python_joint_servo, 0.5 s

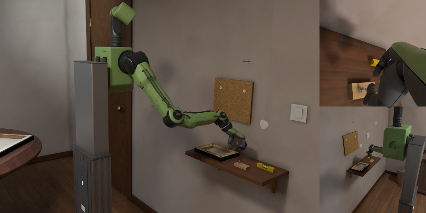R joints 17 31 71 -62 29, 538 -488 960, -10 -19 -98, 81 -58 3, 7, tips 18 31 106, 18 63 107, 7 43 74, -10 40 66. Torso joints 898. Base. Camera -790 -1494 1517, 60 78 -19, 79 -61 2
arm.servo_j([0.305, 0.533, 1.246, -1.087, 0.515])
arm.gripper.move(0.007)
arm.move_thumb(0.018, 0.031, 0.106)
arm.move_index(0.018, 0.063, 0.107)
arm.move_middle(0.007, 0.043, 0.074)
arm.move_ring(-0.010, 0.040, 0.066)
torso.move(0.898)
base.move(0.000, 0.000, 0.000)

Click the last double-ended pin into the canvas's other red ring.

arm.servo_j([0.377, 0.525, 1.006, -0.952, 0.506])
arm.move_thumb(0.017, 0.031, 0.105)
arm.move_index(0.017, 0.063, 0.107)
